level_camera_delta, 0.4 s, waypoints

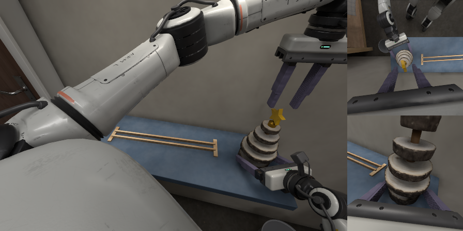R 308 495 342, -15 53 84, 98 0 17, 109. L 303 238 339, 0 100 0, -100 0 9, 50. Base. Head 49 40. Camera 516, 0 64 77, 100 0 0

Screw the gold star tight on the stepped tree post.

R501499490500500500519 L436489466500500500500 B500500500
